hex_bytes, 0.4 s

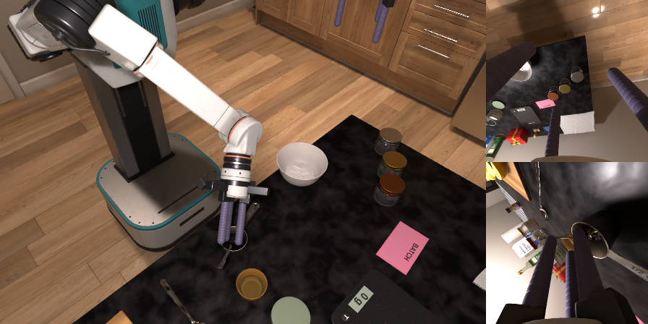R -33 686 392, -11 62 -78, -30 72 62, 30. L 310 419 854, 0 100 0, 73 0 68, 116. Camera 759, 0 74 67, 100 0 0

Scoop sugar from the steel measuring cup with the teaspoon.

8B16E690651679483FBE27FF7FC800800800800000
